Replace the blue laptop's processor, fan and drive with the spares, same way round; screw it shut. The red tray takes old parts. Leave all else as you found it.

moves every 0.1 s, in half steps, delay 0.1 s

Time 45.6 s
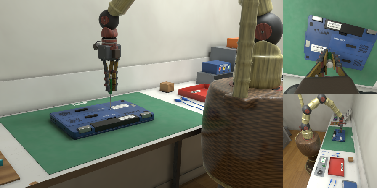C516 R468578552500600500438500421013e539436525

R502496500500610500500
R502496500500610500500
R502496500502612500500
R502496500502612500500
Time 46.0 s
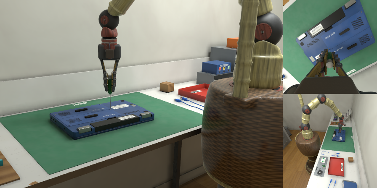C516 R468578552500600499400500497013e539436525

R502496500502612500500
R502498500500610500500
R502498501500610500500
R502496501500612500500
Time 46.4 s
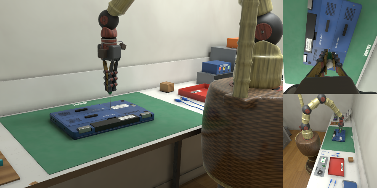C516 R468578552500600500428500569013e539436525

R502496501500612500500
R502496500502612500500
R504498501502612500500
R504498501502610501500
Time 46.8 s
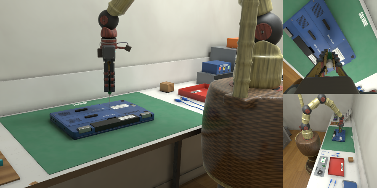C516 R468578552500600500500500600013e539436525

R504498501500604502500
R504500499500568500500
R504504499
R504504499500504500500
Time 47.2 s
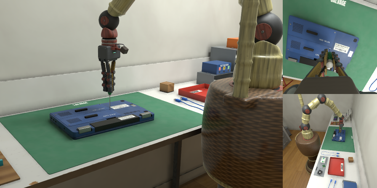C516 R468579552500600500556500583013e539437526

hold
hold
R503504497500454500500
R503504497500410500500
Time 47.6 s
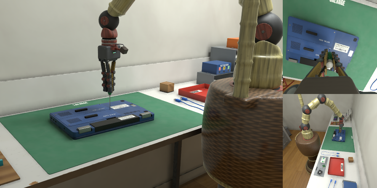C516 R468579552500600500557500582013e539437526

R503504497498388500500
R503504497498386500500
R503504497498386500500
R505504497498386500500
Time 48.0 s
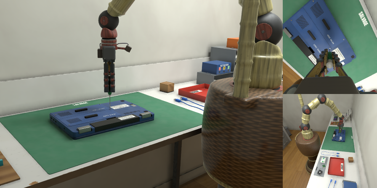C516 R468579552500600500481500598013e539437526

R505504497498386500500
R505504497498386500500
R505504497500386500500
R508504498500386500500
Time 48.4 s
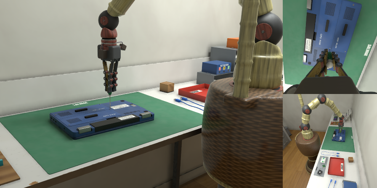C516 R468579552500600500416500555013e539437526

R508504498498386500500
R508504498498386500500
R506504499500386500500
R506504499500386500500
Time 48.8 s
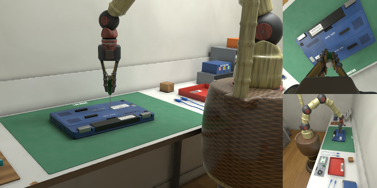C516 R468579552500600500402500478013e539437526

R506504501500386500500
R506504501500394500500
R506504501500430500500
hold
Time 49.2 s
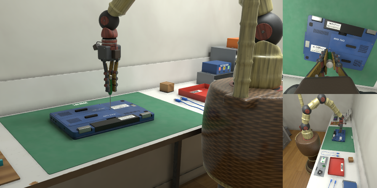C516 R468579552500600500444500417013e539437526

hold
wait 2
R504498499
R504492501500506500500
R502492500500546500500
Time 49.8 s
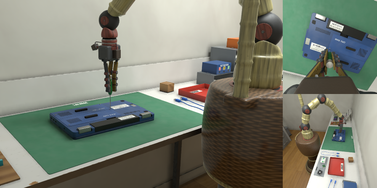C516 R468579552500600499448500415013e539437526

R502492500502590500500
R501496498502614500500
R501496498502620501500
R502496500500622502500
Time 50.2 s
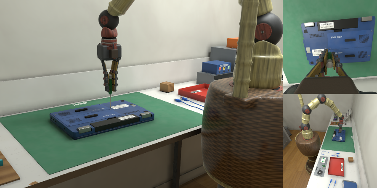C516 R468578552501600500412500453013e539436525

R502496500500620500500
R502496500500620500500
R500496500502620500500
R502496500500622500500
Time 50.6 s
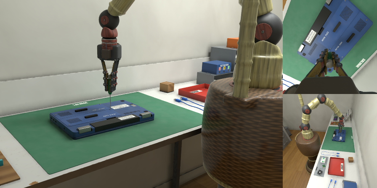C516 R468578552500600500407500537013e539436525

R502496501500622500500
R502496501500620500500
R502496501500620500500
R502498501500620500500
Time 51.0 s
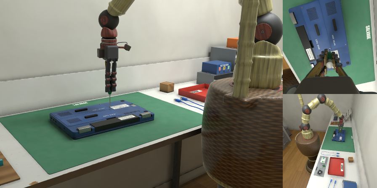C516 R468578552500600500468500595013e539436525

R504498501500622500500
R504496501500622500500
R504496499502620500500
R504496499502620500500
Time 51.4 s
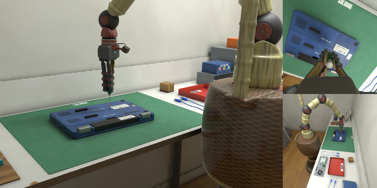C516 R468578552500600500552500585013e539436526

R504496499500620500500
R504496501500622500500
R504496501500622500500
R504498499502620500500
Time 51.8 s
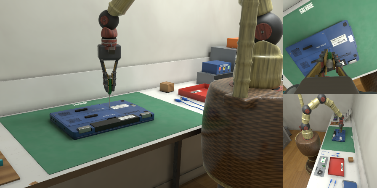C516 R468578552500600500599500516013e539436526

R504498499502612501500
R504502499500572502500
R506504499500530500500
R506504499500506500500
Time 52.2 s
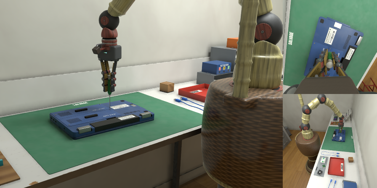C516 R468579552500600500584500446013e539436525

hold
hold
R504498499
R504492499
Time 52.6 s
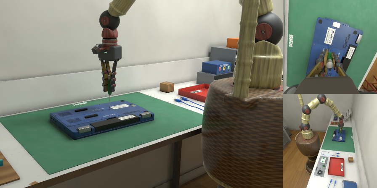C516 R468579552500600500582501443013e539436525

hold
R502494500
R504502499
R504506499
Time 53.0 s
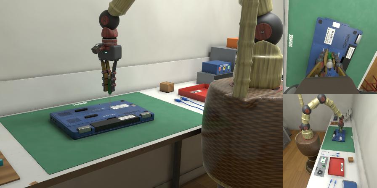C516 R468579552500600500582500443013e539436525

R504504499
hold
hold
R504504499500452500500
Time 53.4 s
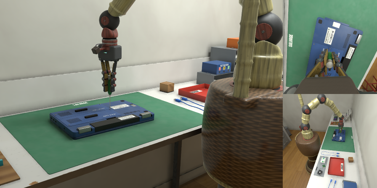C516 R468579552500600500582500443013e539437525

R504504499500404500500
R504504499498380500500
R502504500498378500500
R501504498498378500500
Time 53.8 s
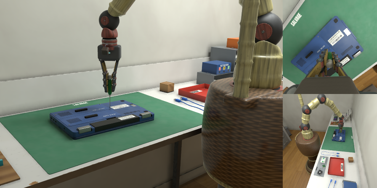C516 R468579552500600500600500504013e539437525

R503504497498378500500
R503504497498376500500
R503504497498376500500
R505504497498378500500
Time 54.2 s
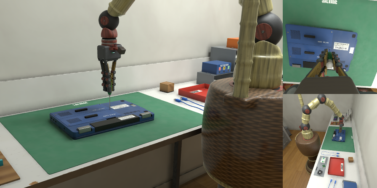C516 R468579552500600501561500579013e539437525

R505504495498378500500
R505504495498378500500
R505504495498378499500
R507504496498378499500
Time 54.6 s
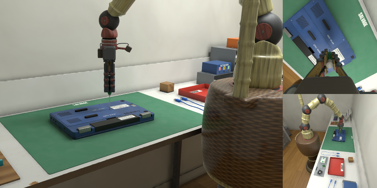C516 R468579552499600501490499600013e539437525

R507504496498378499500
R509504496498378499500
R510504498500376498500
R510504498500376498500
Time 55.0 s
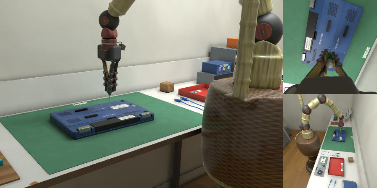C516 R468579552499600500412499548013e539437525

R508504498500378498500
R508504498500378498500
R508504500500378500500
R508504500500378500500
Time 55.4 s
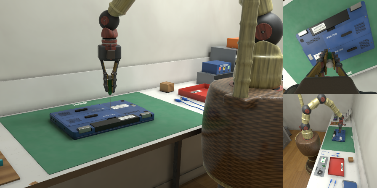C516 R468579551500600500407500464013e539437525

R506504501500384500500
R506504501501424498500
hold
R506504501502494500500
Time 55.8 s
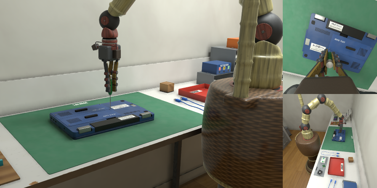C516 R468579551500600499448500415013e539437525

hold
hold
R504498501
R502492501502508500500
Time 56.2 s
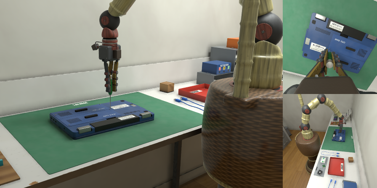C516 R468579552500600500448499414013e539437525

R502492500500548500500
R502492500500590500500
R504494499500614500500
R502496500502620500500
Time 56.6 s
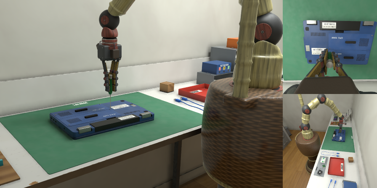C516 R468578552500600500417500444013e540436525

R501496498502622500500
R500496498500620500500
R500496500500620500500
R502498501500620500500
